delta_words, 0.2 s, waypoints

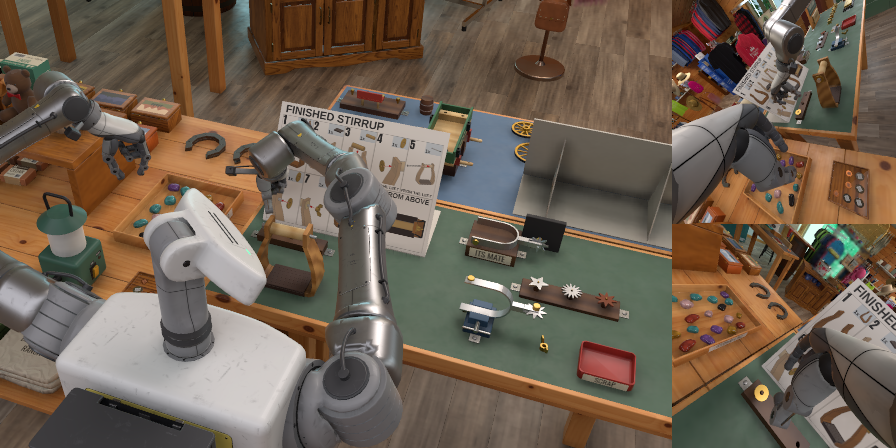R -128 1073 1396, 1 100 -1, 0 1 100, 23, tips 15 23 122, 17 78 124, 7 47 80, -11 43 71. L -417 931 1309, 0 100 0, -91 0 -43, 13, tips 15 -30 134, 16 -72 135, 7 -47 80, -11 -44 71. Base. Camera 1183, 2 63 78, 100 -3 0

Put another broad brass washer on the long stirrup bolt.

R down 8 away 2 tipaway 0 open 1t500500500m500500500r500500500 L right 0 open 1t500500500i500500500m500500500r500500500 B500500500
